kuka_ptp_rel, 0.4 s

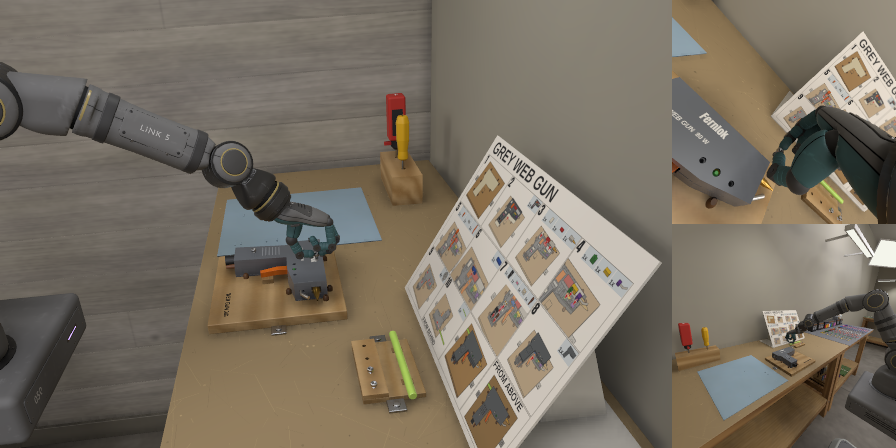R joints -5 26 7 95 -30 19 34, 605 90 85, 10 0 -100, 100 1 10, 1, tips 15 28 90, 15 47 92, 6 36 61. Torso joints 526. Base. Camera 579 -752 535, 6 91 -42, 99 -10 -6

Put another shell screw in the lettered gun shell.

PTP_REL {A1 -15.05, A2 2.12, A3 -4.93, A4 -0.34, A5 -10.93, A6 3.49, A7 19.91}
GRIP(0.3)
